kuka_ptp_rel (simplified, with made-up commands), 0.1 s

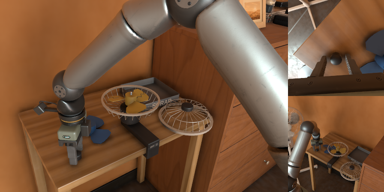R joints -9 44 17 94 -17 45 -17, 562 202 16, 0 0 -100, 78 -63 0, 48. Torso joints 381. Camera 34 387 521, 68 -54 -49, -60 -80 6

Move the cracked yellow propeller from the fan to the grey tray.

PTP_REL {A1 0.27, A2 -1.23, A3 0.39, A4 -0.15, A5 0.41, A6 1.37, A7 -0.31}
